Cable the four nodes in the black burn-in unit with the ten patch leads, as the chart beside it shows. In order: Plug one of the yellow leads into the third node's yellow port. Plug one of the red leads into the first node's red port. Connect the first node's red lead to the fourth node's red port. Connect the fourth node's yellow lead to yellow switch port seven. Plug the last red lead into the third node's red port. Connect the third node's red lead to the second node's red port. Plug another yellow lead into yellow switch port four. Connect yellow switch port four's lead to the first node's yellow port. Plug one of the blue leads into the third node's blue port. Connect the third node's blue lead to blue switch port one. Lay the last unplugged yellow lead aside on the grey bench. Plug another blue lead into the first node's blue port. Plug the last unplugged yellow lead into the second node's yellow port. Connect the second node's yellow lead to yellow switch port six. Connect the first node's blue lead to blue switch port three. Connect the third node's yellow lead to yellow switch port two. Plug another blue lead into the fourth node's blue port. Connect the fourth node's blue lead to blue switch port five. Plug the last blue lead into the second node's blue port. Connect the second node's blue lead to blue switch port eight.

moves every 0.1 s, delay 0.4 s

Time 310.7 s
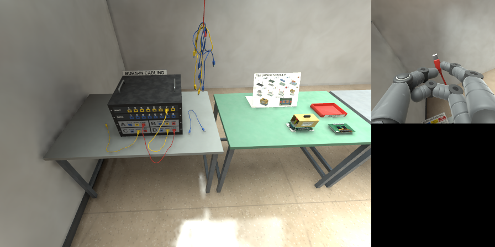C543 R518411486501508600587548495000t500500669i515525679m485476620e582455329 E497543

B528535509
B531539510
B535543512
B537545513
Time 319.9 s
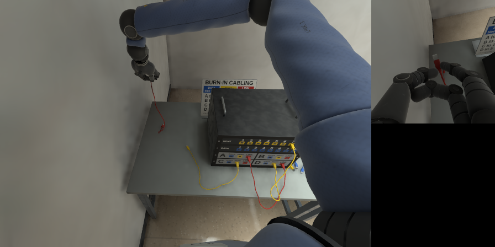C546 R446619446491582556597520486000t500500669i515525679m485476620e557521381 E486546

R500540464492500498500
R501540464492500499500
R501540464492500499500
R502540464492500499500
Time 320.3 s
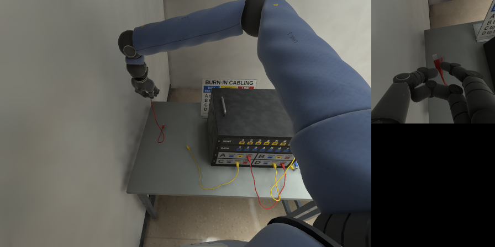C546 R446640429494589546597516483000t500500669i515525679m485476620e554529383 E486546

R503540464493500498500
R503540465493501498500e495525501
R503541464493500499500
R504540464493500499500
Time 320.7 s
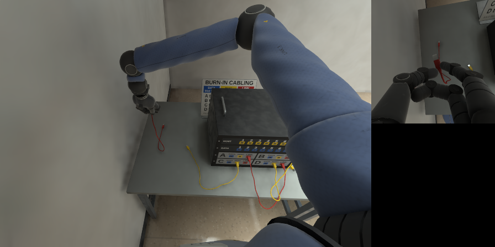C546 R446657414495593535598512482000t500500669i515525679m485476620e552539385 E486546

R507540465493500499500
R509542467493500499500
R514544472493500499500
R519543480492500499500
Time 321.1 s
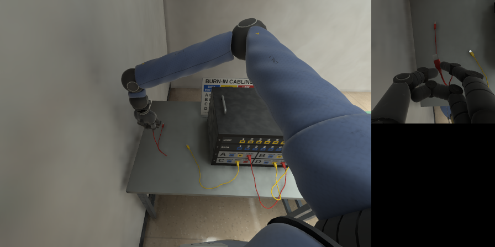C546 R448673399497596526598508480000t500500669i515525679m485476620e550548385 E486546

R527544489492500498500e518529497
R532542497492499498500e524523497
R532539504493499499500
R527535506494499499500
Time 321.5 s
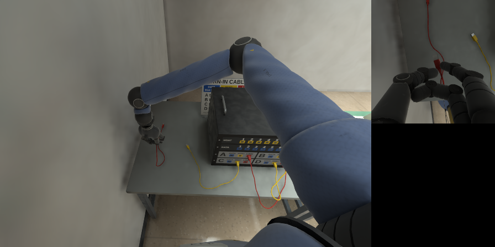C546 R453692387499599516598505480000t500500669i515525679m485476620e551561386 E486546

R517519507
R505506501499500500500
hold
hold
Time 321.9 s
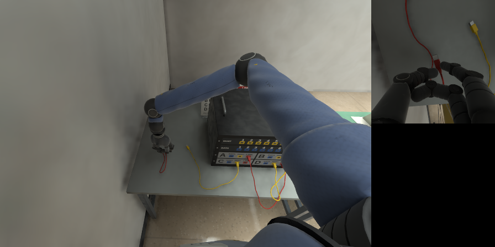C546 R466711386501600505598500480000t500500669i515525679m485476620e559573384 E486546

hold
hold
R499499501
R499499502
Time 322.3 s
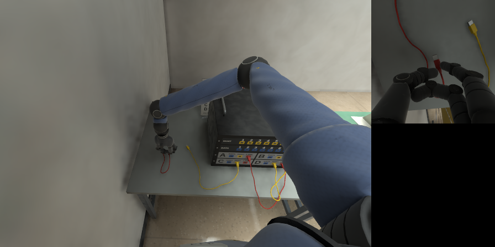C546 R469715387501600503598499481000t500500669i515525679m485476620e562577384 E486546

hold
hold
hold
R503507508499500500500
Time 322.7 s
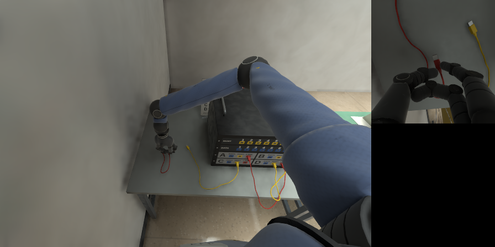C546 R469715387501600503598499481000t500500669i515525679m485476620e562577384 E486546

R507516518
R507519524
R503517524500500500500
R500516519
R500515514
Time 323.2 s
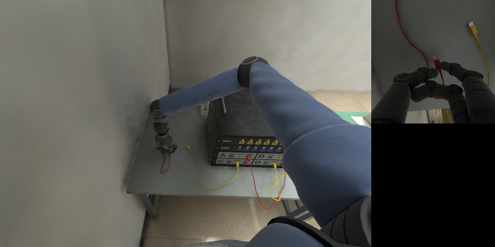C546 R469716389501600503598499481000t500500669i515525679m485476620e562577384 E486546

R500512507
R500510503
R500510500
R500509500
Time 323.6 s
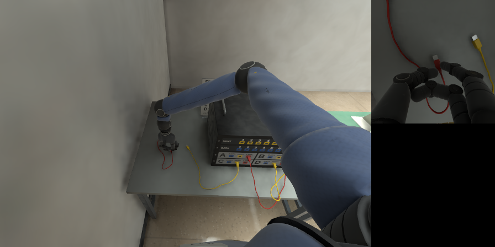C546 R471725399502600501598499481000t500500669i515525679m485476620e561582383 E486546

R500505499
hold
hold
Rt500494503i500499499
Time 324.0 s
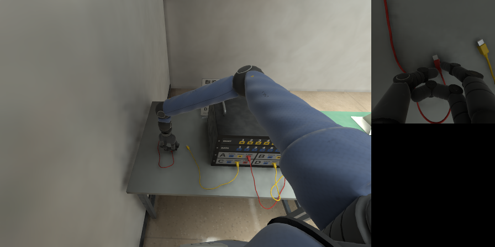C546 R471730401501600502598499481000t500500669i515525679m485476620e560585382 E486546

Rt500479508i500498499
Rt500485504i500497498
Rt500488500
R499498499t500488499i500501500
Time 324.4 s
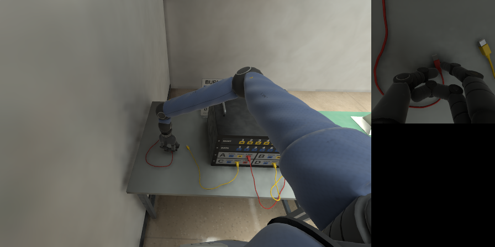C546 R471731402501600502598499481000t500500669i515525679m485476620e559586382 E486546

Rt500489499
Rt500488499
Rt500493498
Rt500497498i500500501
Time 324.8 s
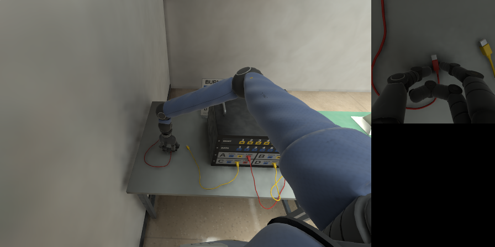C546 R471732401501600502598499481000t500485673i515523677m485475619e559586382 E486546

Rt500501498
hold
hold
hold
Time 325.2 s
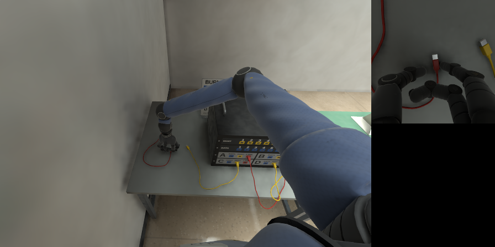C546 R471732402501600502598499481006t500471672i515524677m485475619e559586382 E486546

R499489499
R500480499502501500500
R501479499509502501500
R502485497518504503500
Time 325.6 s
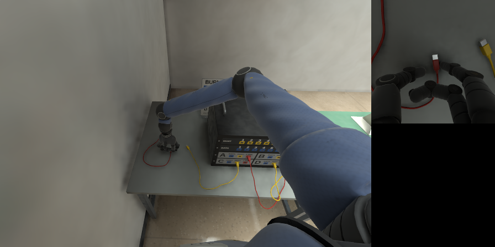C546 R471732402501600502598499481005t500472670i515525678m485475619e559586382 E486546

R502490496524505504500e514498499
R503495496526506505500e508504498
R502497496528506505500
R502499497528506504500
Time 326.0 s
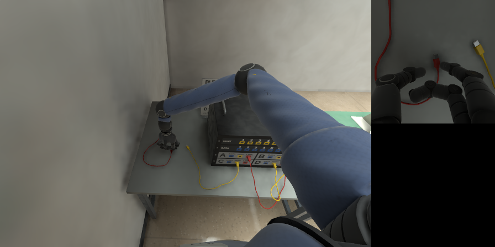C546 R472726402501600507598501479005t500472670i515524678m485475619e562582383 E486546

R501499497527506504500
R501499496526505504500
R501499497521504502500
R501499497515503501500
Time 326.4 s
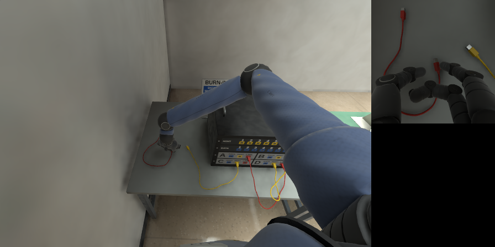C546 R473723402496590542595516474005t500472670i515524678m485475619e566583382 E486546

R500499498509502501500
hold
hold
hold
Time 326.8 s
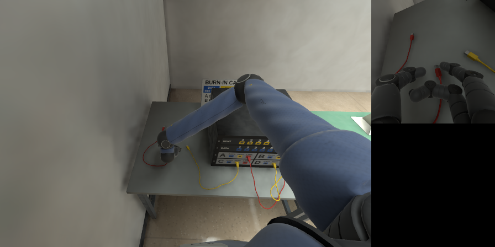C546 R474723402496571571592530475005t500472670i515524678m485475619e562593380 E486546

R499499498
R499499498
R499500498
hold
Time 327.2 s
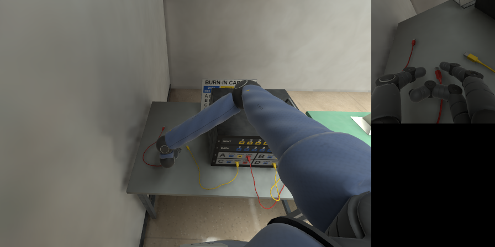C546 R474723402497565576591533476005t500472670i515524678m485475619e561598379 E486546

hold
hold
R499489498
R499478498
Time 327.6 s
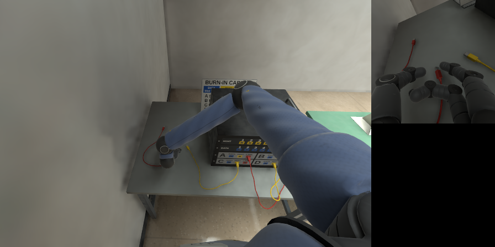C546 R474723402497565576591533476005t500472670i515524678m485475619e561598379 E486546

R500464499500498501500e513479506
R499456501501497503500e514467509
R494456513501499503500e510467508
R488467526502502503500
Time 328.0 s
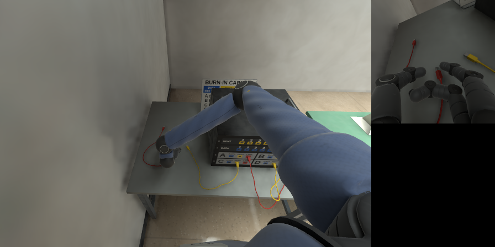C546 R474720402497565576591533476005t500472670i515524678m485475619e561598379 E486546

R480480541503505502500
R476493550503507500500
R474498555503508500500
R475498554503509500500
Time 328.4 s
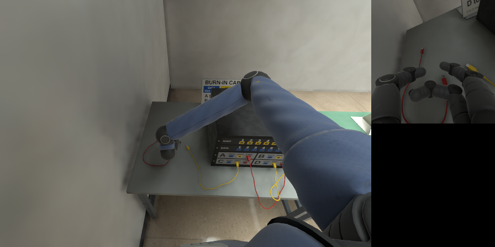C546 R472704406493564576591536478005t500472670i515524678m485475619e567589381 E486546

R476498554502510500500
R477501552501510500500
R482516540500510499500
R487533526498510499500
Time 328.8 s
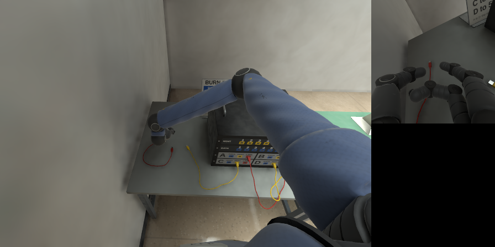C546 R463701428500561579587538470005t500472670i515524678m485475619e558587382 E486546

R493544512496510499500
R497545503496509498500
R499537498497506498500
R500526497499504499500
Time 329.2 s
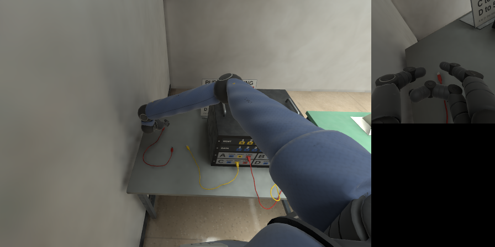C546 R455706448513561578582537457005t500472670i515524678m485475619e542591380 E486546

R501512498
hold
R500498499500500500500
hold
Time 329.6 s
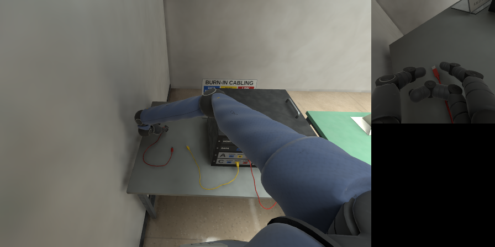C546 R455723451524564573577533446005t500472670i515524678m485475619e528605374 E486546

Ri500496500
hold
hold
hold
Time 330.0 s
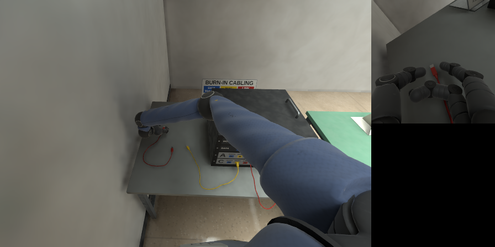C546 R454726450525565572577533445005t500472670i515524678m485475619e526607372 E486546

hold
hold
hold
hold
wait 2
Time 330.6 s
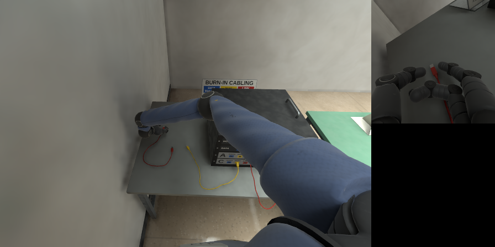C546 R455726450525565572577533445003t500472670i515521678m485475619e526607372 E486546

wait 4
R498502503500501500500
R496507506500503500500
R496511505
R497512501500501500500
R499511499
R500507499
R500503499
